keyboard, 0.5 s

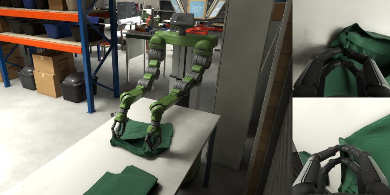R -190 871 1338, -26 85 -46, 42 52 74, 0, tips 19 -8 144, 18 5 143, -18 4 142, -18 -5 142. L 51 900 1251, -7 98 -19, -93 0 37, 0, tips 18 9 144, 18 -6 143, -18 -5 142, -18 5 142. Base. Camera 1702, 0 41 91, 100 -1 0

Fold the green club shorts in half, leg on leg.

R> d2 r15 w7 L> d6 r8 s2 k2 e8 l1
